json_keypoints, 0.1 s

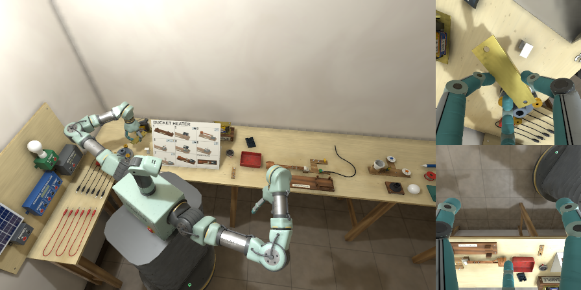R 329 -437 256, 0 0 -100, 0 100 0, 142, tips 0 -82 147, 71 41 147, -71 41 147. L 291 489 129, 0 0 -100, 3 -100 0, 42, tips 0 29 147, 23 -18 147, -24 -15 148. Base. Camera -201 -574 1300, 50 40 -77, 61 -79 -2
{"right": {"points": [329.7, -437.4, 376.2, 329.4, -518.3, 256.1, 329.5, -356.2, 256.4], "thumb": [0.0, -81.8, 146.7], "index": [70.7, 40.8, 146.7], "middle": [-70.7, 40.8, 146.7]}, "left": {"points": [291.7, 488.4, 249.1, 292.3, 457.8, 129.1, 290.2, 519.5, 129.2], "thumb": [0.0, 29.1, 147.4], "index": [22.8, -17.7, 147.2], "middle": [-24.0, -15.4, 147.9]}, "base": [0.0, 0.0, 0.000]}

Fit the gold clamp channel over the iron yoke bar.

{"right": {"points": [330.0, -437.8, 376.0, 329.7, -518.6, 255.9, 329.7, -356.5, 256.2]}, "left": {"points": [320.3, 513.2, 249.3, 332.0, 494.3, 129.1, 307.9, 534.4, 129.5], "thumb": [0.0, 17.7, 143.6], "index": [22.9, -12.2, 146.1], "middle": [-21.5, -7.0, 146.1]}, "base": [0.0, -0.1, 0.000]}
